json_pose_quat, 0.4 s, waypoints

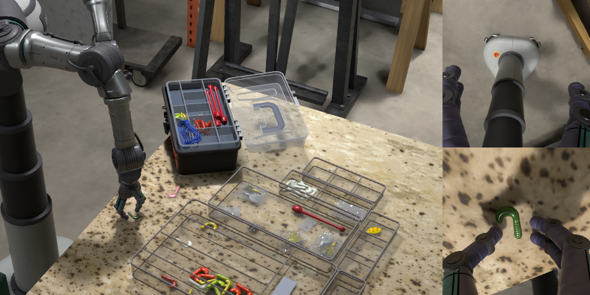R 235 -437 914, 0 0 -100, -96 -29 0, 22, tips 0 -17 96, 8 16 97, -8 16 97. L 275 -14 938, 0 0 -100, 0 -100 0, 83, tips 0 50 96, 8 -49 97, -8 -49 97. Camera -24 -1728 2179, 27 73 -63, 95 -32 4
{"right": {"position": [0.235, -0.437, 0.914], "rotation": [0.000, -0.802, 0.597, -0.001], "gripper": 0.022, "thumb": [0.000, -0.017, 0.096], "index": [0.008, 0.016, 0.097], "middle": [-0.008, 0.016, 0.097]}, "left": {"position": [0.275, -0.014, 0.938], "rotation": [0.000, -1.000, 0.000, 0.000], "gripper": 0.083, "thumb": [0.000, 0.050, 0.096], "index": [0.008, -0.049, 0.097], "middle": [-0.008, -0.049, 0.097]}}

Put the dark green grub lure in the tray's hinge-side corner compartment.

{"right": {"position": [0.235, -0.437, 0.911], "rotation": [0.000, -0.803, 0.597, -0.001], "gripper": 0.019, "thumb": [0.000, -0.014, 0.096], "index": [0.008, 0.014, 0.097], "middle": [-0.008, 0.013, 0.097]}}
